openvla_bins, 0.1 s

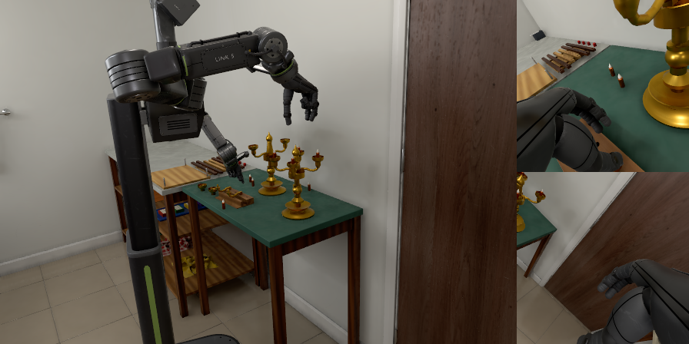R 100 -132 1004, 6 95 29, 79 -22 57, 55, tips 13 5 105, 20 73 106, 5 73 105, -8 34 55, -17 33 50. L -79 36 1929, 38 86 34, 22 28 -94, 32, tips 12 -17 105, 20 -62 105, 5 -62 105, -8 -34 56, -18 -33 50. Base. Camera 695, -6 -95 -29

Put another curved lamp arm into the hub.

128 128 128 128 128 128 174 128 128 128 128 128 128 128 128 128 128 128 128 128 128 128 118 128 136 128 116 123 101 128 128 128 128 128 128 128 128 128 128 128 128 128 128 128 128 128 128
